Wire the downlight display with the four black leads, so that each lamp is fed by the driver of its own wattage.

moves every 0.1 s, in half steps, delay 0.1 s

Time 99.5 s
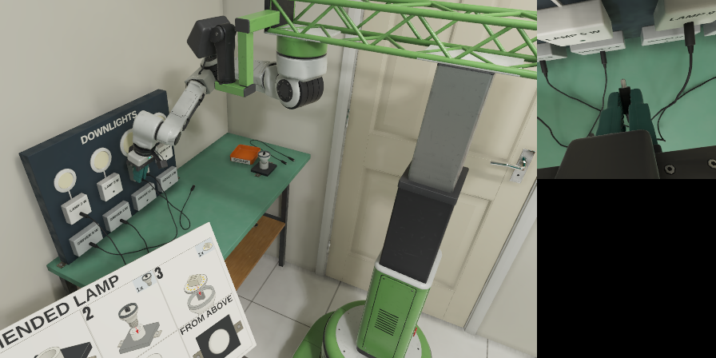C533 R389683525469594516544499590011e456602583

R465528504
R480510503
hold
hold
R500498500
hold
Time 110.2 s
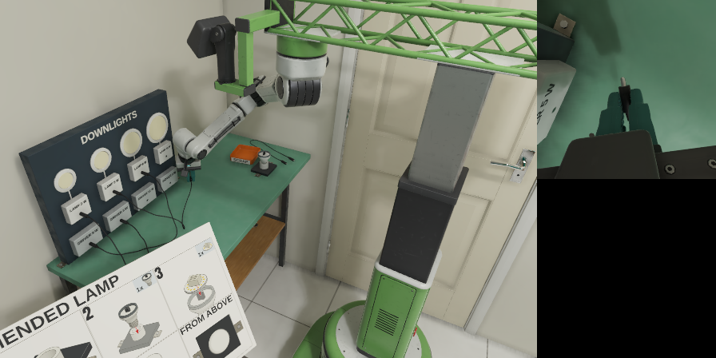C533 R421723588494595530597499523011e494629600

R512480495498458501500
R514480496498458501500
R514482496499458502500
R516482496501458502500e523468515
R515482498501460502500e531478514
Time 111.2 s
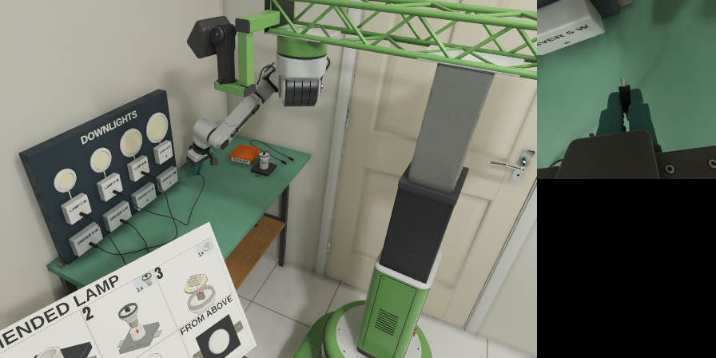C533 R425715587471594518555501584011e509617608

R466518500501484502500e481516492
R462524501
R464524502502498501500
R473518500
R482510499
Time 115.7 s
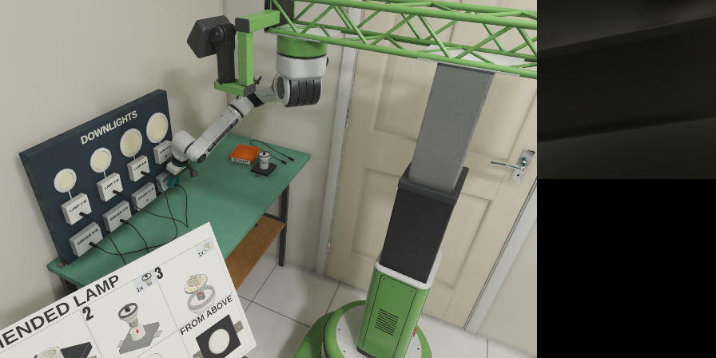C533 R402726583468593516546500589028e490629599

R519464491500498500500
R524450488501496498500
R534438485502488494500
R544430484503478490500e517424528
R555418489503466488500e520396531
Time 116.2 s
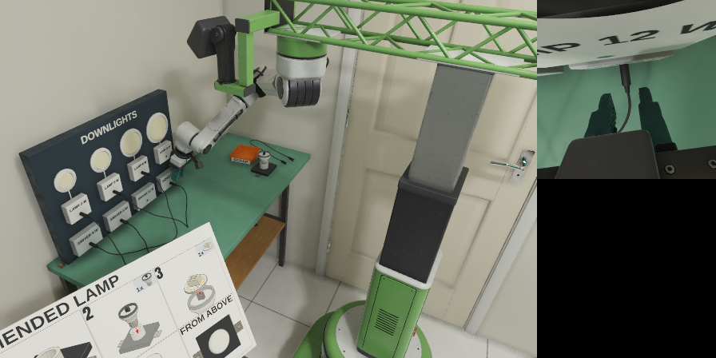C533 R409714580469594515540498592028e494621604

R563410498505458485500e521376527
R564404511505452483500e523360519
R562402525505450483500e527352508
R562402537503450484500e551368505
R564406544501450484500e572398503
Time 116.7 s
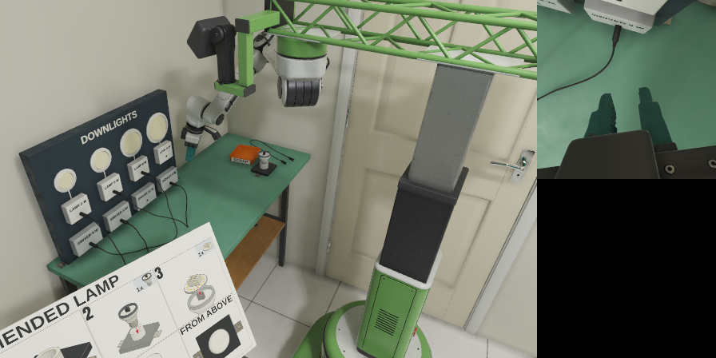C533 R425690582477597509500491600028e501589609

R568416552500450485500e585428500
R573428557500448487500e595446497
R581444566500448487500e601468497
R588458570500448487500e596478493
R592472575497448489500e598494492
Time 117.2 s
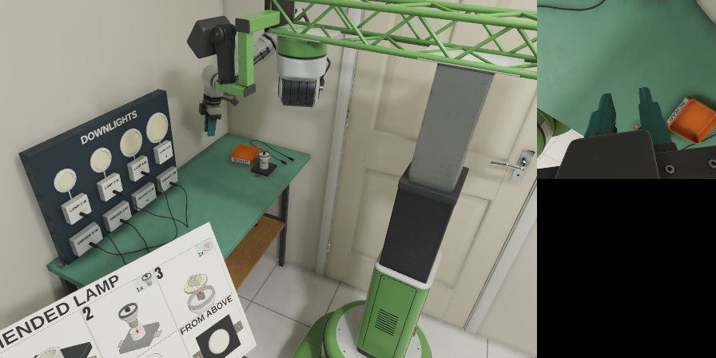C533 R445671597486599501455493589028e524571609

R594482576497448491500e587500488
R594492576495448490500e575498487
R594496576494448492500e558496486
R594502576494448492500e556504487
R594508576493448494500e549514490
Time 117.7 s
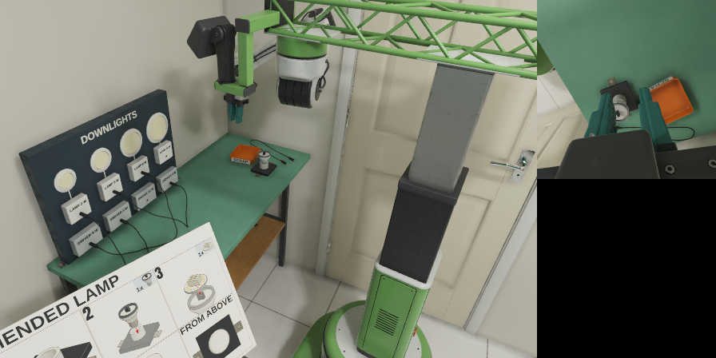C533 R470668616496600492419501559028e546569606

R592516575493448494500e540522493
R592524575491448495500e532532497
R588538570491448495500e523538501
R583552564490448497500e515552505
R575568558488448497500e502560509
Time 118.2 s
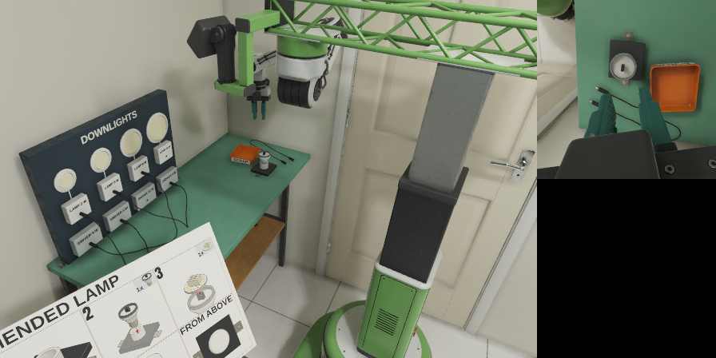C533 R494675635505599484401508515028e556576604

R568582553488450498500e490568512
R557594546488450498500
R553600539485450500500
R545604532485448502500e466588509
R542608527485450502500e454586507
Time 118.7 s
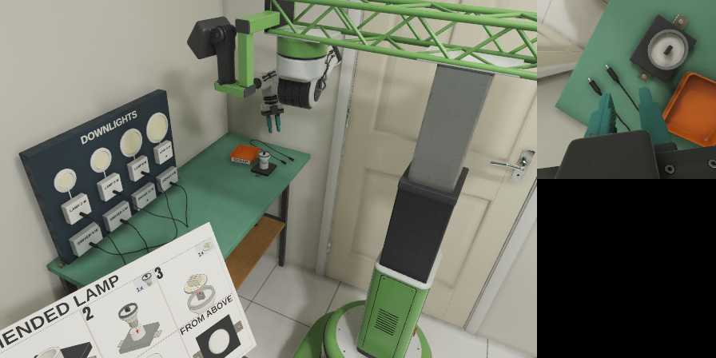C533 R511698648515596476405507469028e553596607

R534608518487456502500
R529602509489462501500
R520578502494474500500
R509552498498486501500
R502526499500494500500
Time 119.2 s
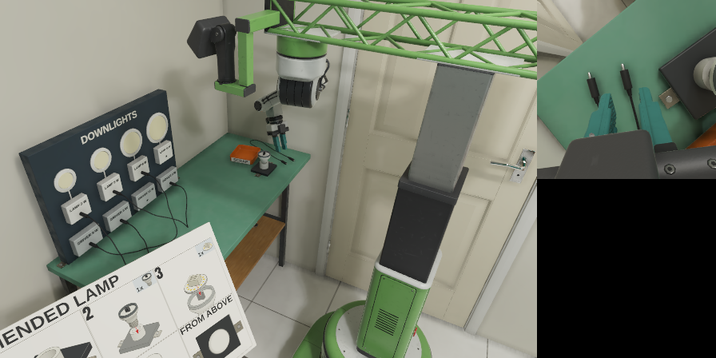C533 R519723651522593471420500440028e543618607

hold
hold
hold
hold
R501508496500498500500
R504520493500496500500
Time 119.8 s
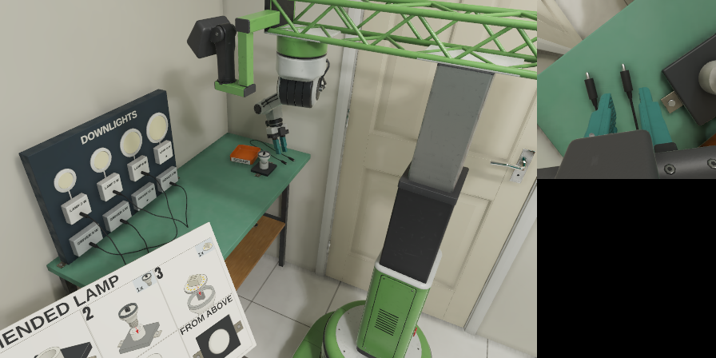C533 R519725650522593472421500439028e542621606

R507534490500494500500e503532488
R510540486500494500500
R510538486500496500500
R507528492
R504520495
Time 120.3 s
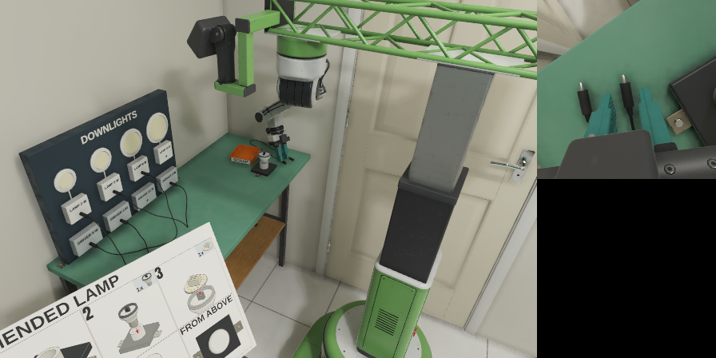C533 R521734648524593472424500435028e542627604

R501512496
R502504499
hold
R500500500500498500472
hold
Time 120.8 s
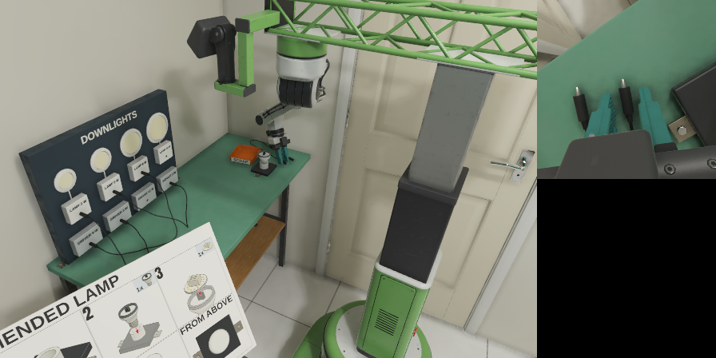C533 R522736647524593472424500435028e541629603

R500500500500500500500
hold
hold
hold
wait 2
R501488498
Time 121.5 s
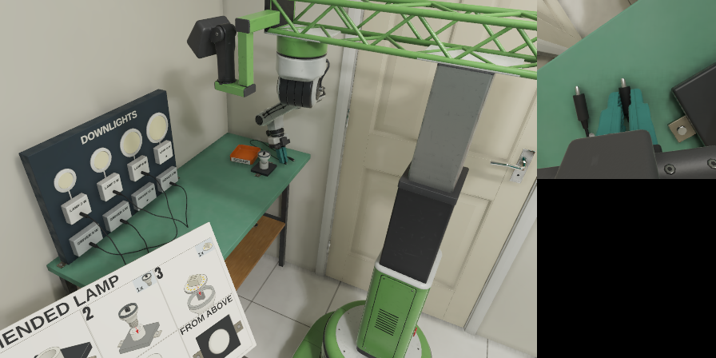C533 R521736647524593472424500435011e541629603

R500470500500502500500
R497438503502506501500
R491412503504512499500e540432512
R487388509507518498500e543416511
R480376511509522498500e534412512
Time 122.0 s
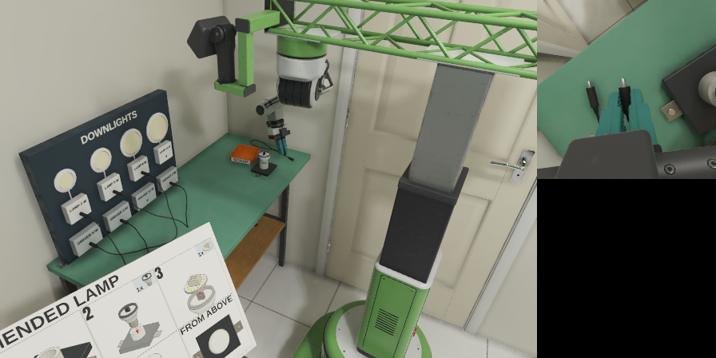C533 R520721648523594474420502440011e548620605

R475370515508526500500e527414508
R472368517508528500500e522416502
R472368519508528500500e512420503
R472368517509526498500e506420502
R470370516507526498500e501420496
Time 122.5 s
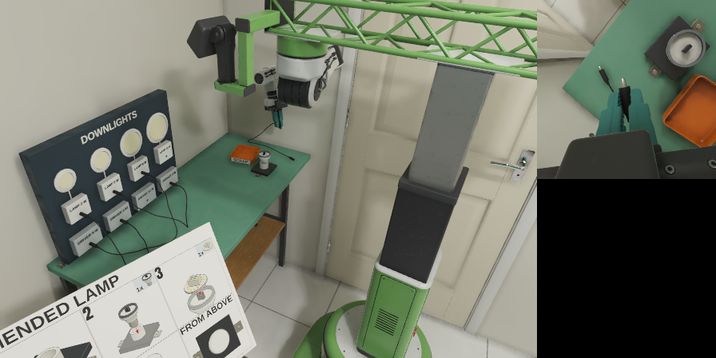C533 R514687652517596478408507460011e555598606

R472370517508526500500e497422497
R472370517508526500500e496426493
R474368517508526502500e495426490
R475370515510528507500e500428485
R475370515513528512500e511430478
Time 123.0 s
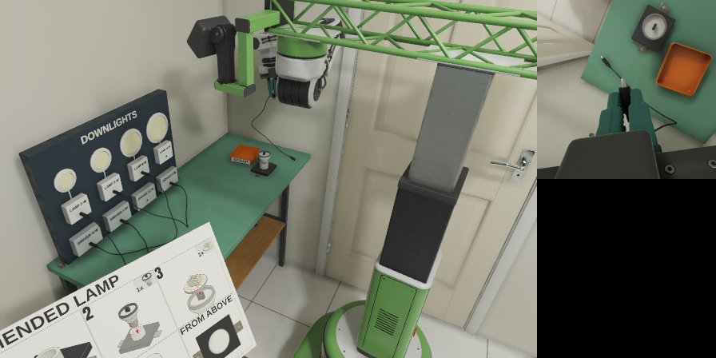C533 R506653657512598482402509484011e555577605

R472368517519528520500e526436470
R470368518523528528500e543458467
R472368517522528532500e548480471
R472368517519528533500e540490477
R470376516518526530500e527488481
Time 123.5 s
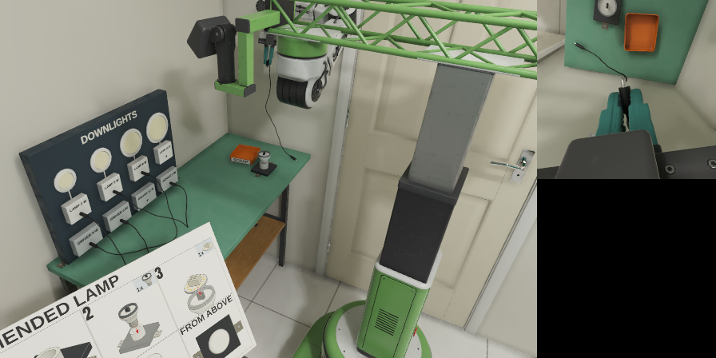C533 R499617661487599500401487510011e562563597

R470384516515524527500e516496488
R471396514512522524500e504492495
R469404512507520519500e491494503
R462400509502520513500e465484513
R452392507497522510500e442478518
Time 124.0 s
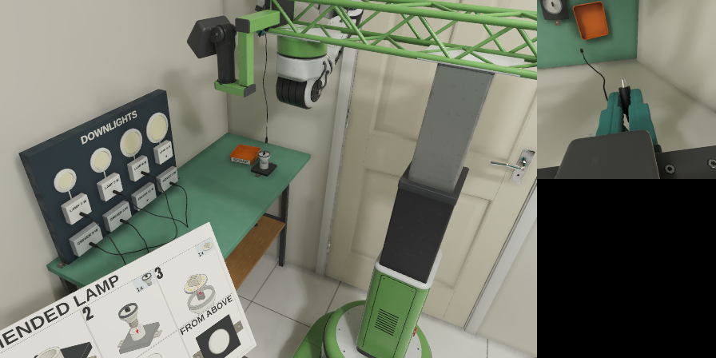C533 R491588665469594516410465527011e565561595

R438390496494524507500e424466517
R429396485492526506500e418452509
R420416462491526503500e427462506
R416438438493524504500e449474502
R416468417493524504500e475488501
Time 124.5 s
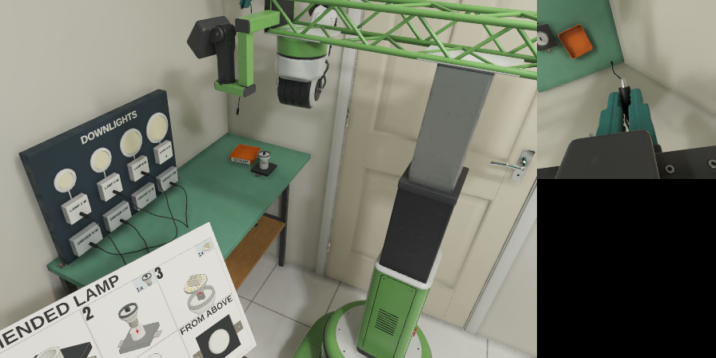C533 R473563660467593517421463549011e547552598

R421494401490524505500e488504505
R427518395490526505500e498508506
R431538394490526505500e497520512
R438556398490524505500e497532518
R443572404488524505500e497532516
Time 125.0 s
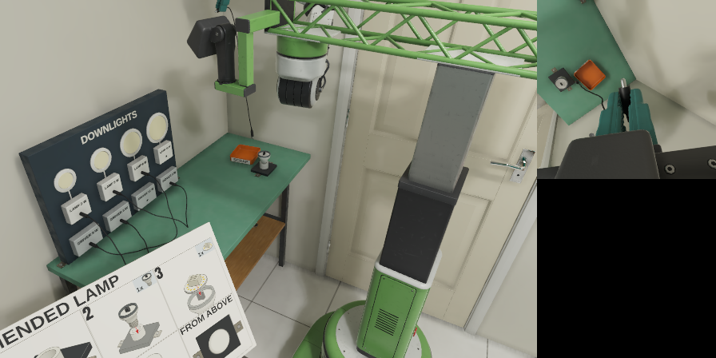C533 R453566634467593518437464569011e543552599

R448584407488524505500e497522512
R452592410490524505500e495520509
R456596416489524503500e486518511
R458596417487524500500e471516512
R459596415486526498500e459512513
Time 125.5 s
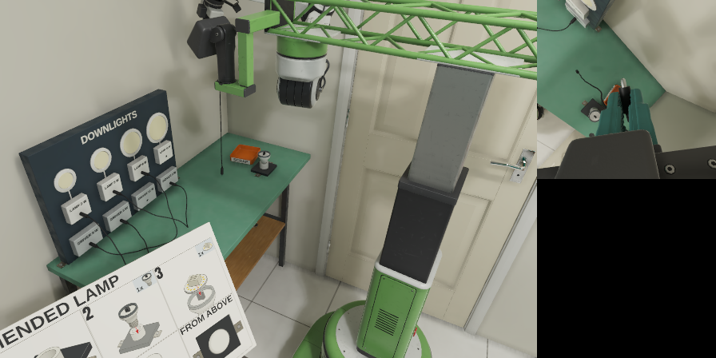C533 R439589611468593517455469584011e541558603

R459596415484526497500e450512512
R459594413486526498500e445510511
R458592410486524498500e435512510
R458590410488524498500
R458588410488526498500
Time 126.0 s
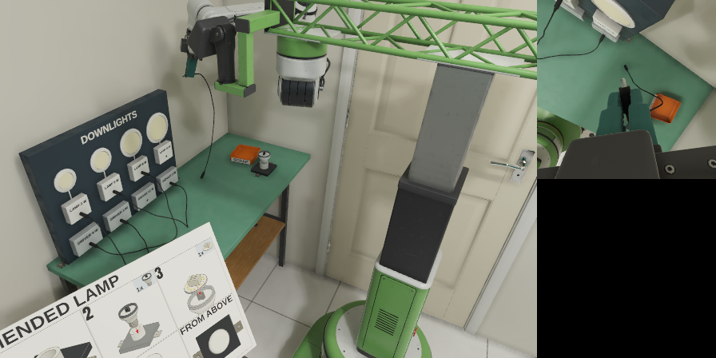C533 R428614588473596512476481595011e528561606

R462590409490526499500
R466594411487526500500e418536503
R475600415482526505500
R483604418472526510500
R493610425461526518500
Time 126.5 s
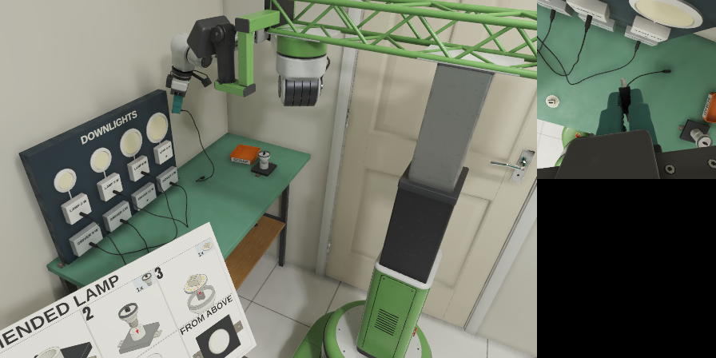C533 R419639565474597505499494600011e507571608

R500614431454528522500
R504616443449528524500e566676509
R505618456447528524500e587688488
R495620474445526523500e596686466
R480620490446526521500e586668448
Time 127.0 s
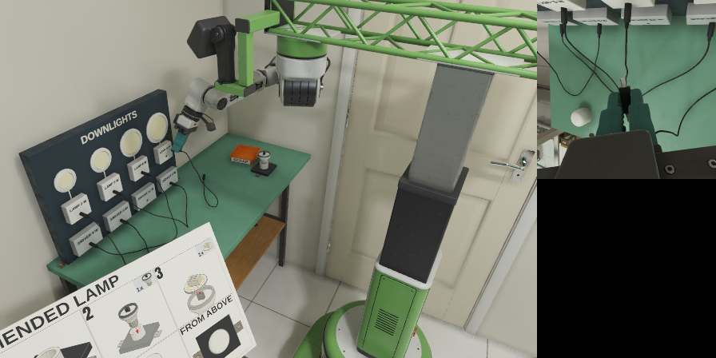C533 R418670549454585474520539590011e516612610

R460616509447526518500e558634444
R444610521450524514500e524600449
R430600525462520509500e480568461
R425586521475516505500e450546473
R435562514487510502500
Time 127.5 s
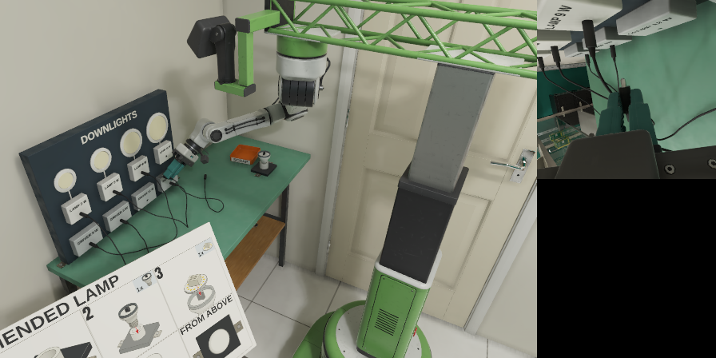C533 R405699551438562453528574561011e525643598

R455538512
R476516510
hold
R499500504
hold
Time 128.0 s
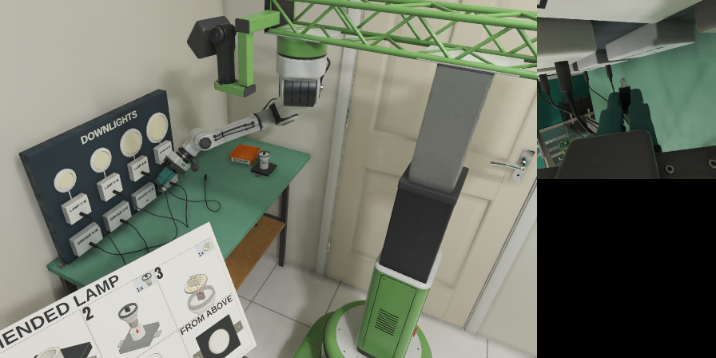C533 R397706553436560453530577557011e516647595

hold
hold
hold
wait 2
R498508499
R495518496
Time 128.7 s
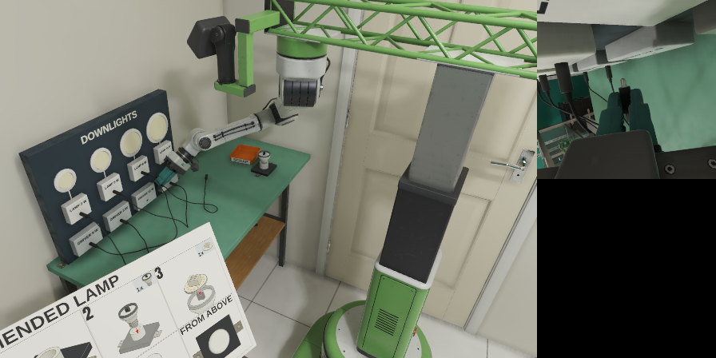C533 R397706553436560453530577557011e516647595

R492530493
R490540491
R488548490
R488548490
R488548490e475514484
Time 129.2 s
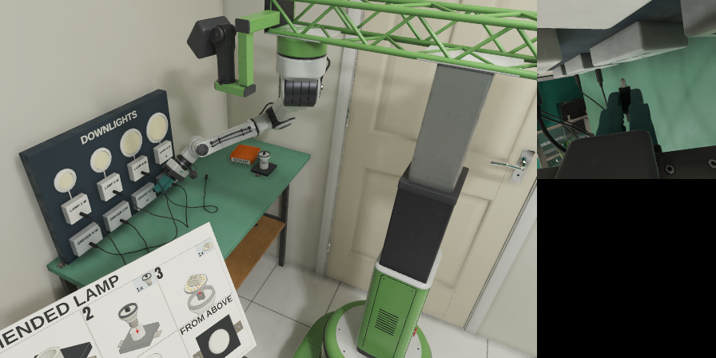C533 R394715551436560452529577557011e512651592

R488546492e475510486
R487536496e475508486
R485524500e478504491
R484512504e478498496
R483504508e482496499
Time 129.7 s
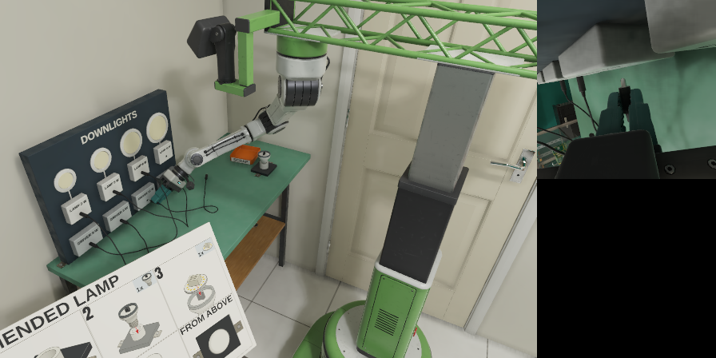C533 R391726550436560453530577557011e506653589

R488498507e485494502
R493500504
R495500503
hold
hold
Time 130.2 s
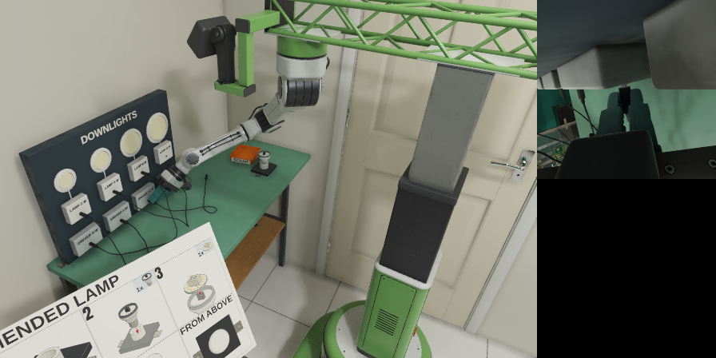C533 R388726551436560452529577557011e502652589

R495500503
R492500506
R488500507501502502500
R485498510
R485498510
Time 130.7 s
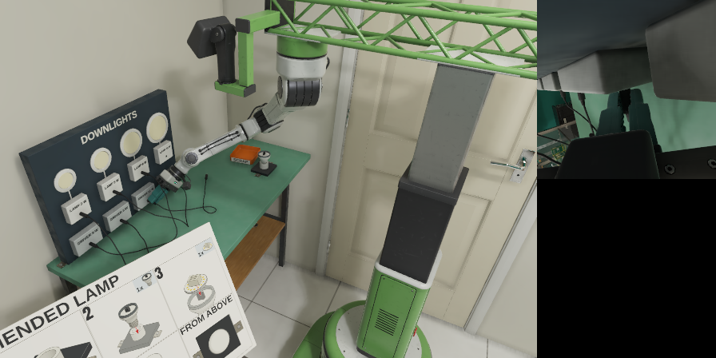C533 R387726551436560452529577557011e501652589

R482498511
R485498510501504502500
hold
hold
R497500503
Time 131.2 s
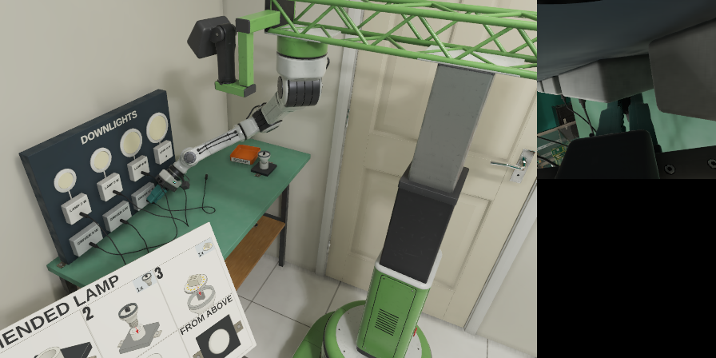C533 R386726552436560452529576557011e500652589

R502500501499502502500
R502500499
hold
hold
R500500500
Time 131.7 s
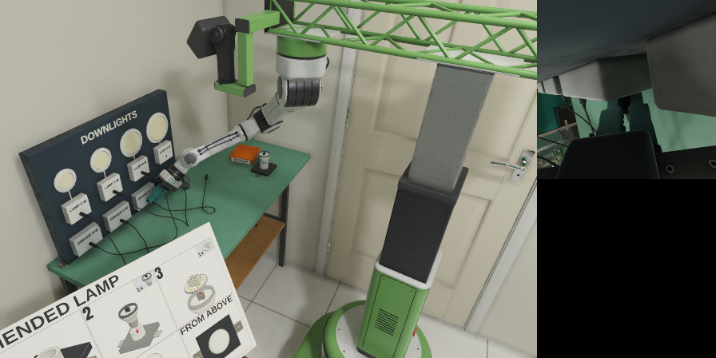C533 R386726552435560453529577557011e501652589

R498500501501500498511
hold
R498500501500500500500
hold
R500498500500500500506
R510494503
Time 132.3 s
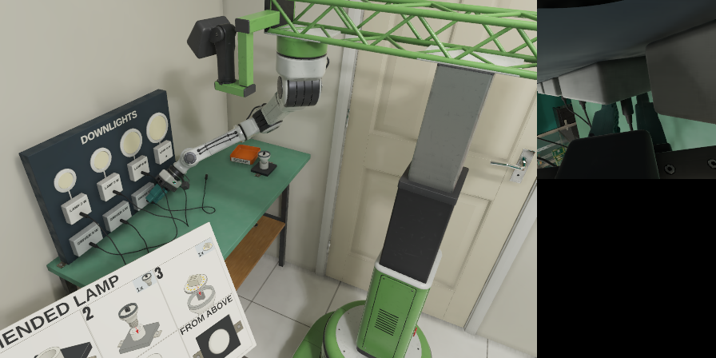C533 R386726552435560453530577557022e500652589

R519486508
R531474514501500498500
R543462517502502494500
R552454513504508487500
R557452511507516477500
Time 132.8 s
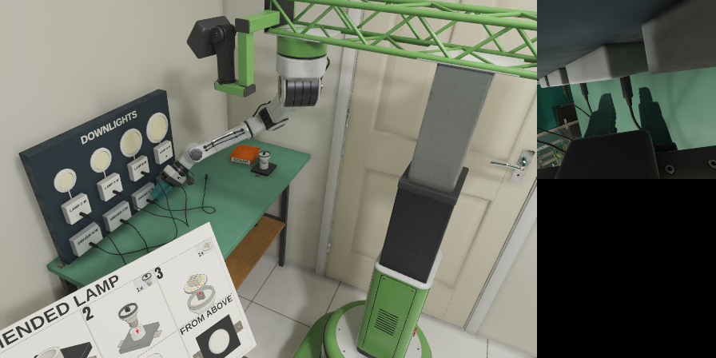C533 R392721554436562454531576557028e508650592

R559456520512522468500
R561466535515526465500
R557478554515528465500e526480516
R555490568517530465500e515472521
R552496578518532466500e507472519
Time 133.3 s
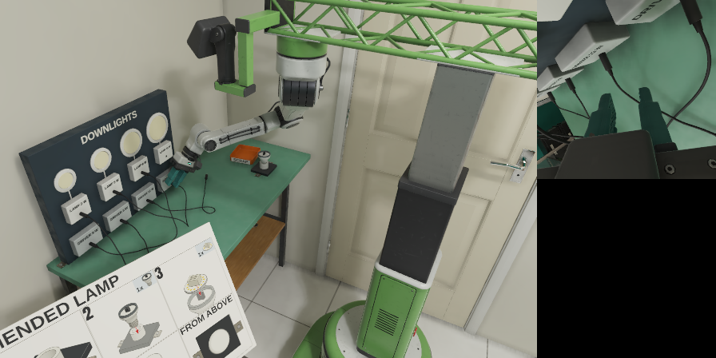C533 R408711562448581472561558555028e521649594

R549500581520534468500e502474515
R546502585521534471500e498476514
R546506585521534471500e492480512
R545508586523534473500e491484510
R543510586526534476500e488488507
